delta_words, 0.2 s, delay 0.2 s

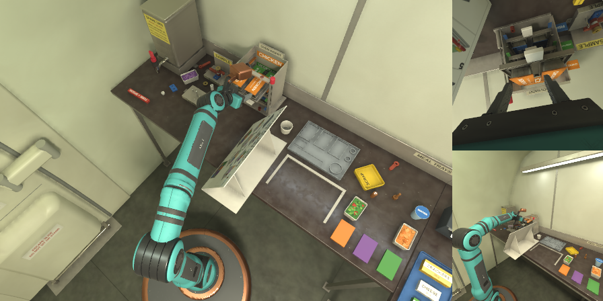R 11 932 779, 54 52 66, -78 0 63, 65. Base. Camera 2041, -6 88 47, 100 6 0

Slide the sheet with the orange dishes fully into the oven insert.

R left 21 down 46 away 13 tipnear 3 tipleft 2 close 13 B500500500
